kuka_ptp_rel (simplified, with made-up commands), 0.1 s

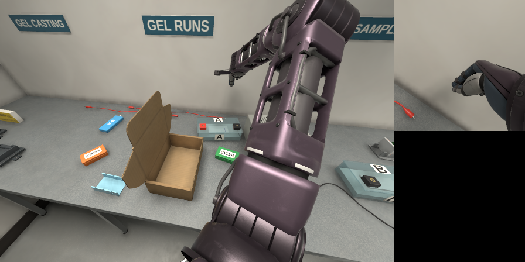R joints -6 132 -47 83 72 -20 87, 343 -708 219, 10 -31 -94, 42 -85 33, 0, tips 13 35 105, 20 42 106, 5 42 105, -8 34 53, -18 33 48. Torso joints 623. Base. Head -55 42. Camera 98 -72 501, 43 -61 -67, -82 -58 0

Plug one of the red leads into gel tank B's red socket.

PTP_REL {A1 -1.09, A2 -0.19, A3 0.36, A4 -0.63, A5 2.46, A6 0.01, A7 -1.48}
